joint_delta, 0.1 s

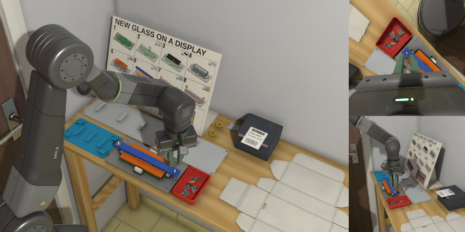R joints 48 32 93 0 55 -63, 314 -379 85, 0 0 -100, -26 97 0, 16. Torso joints 441. Camera -493 -339 1051, 72 -3 -69, -2 -100 2

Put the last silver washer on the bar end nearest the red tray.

R499505501500494501497
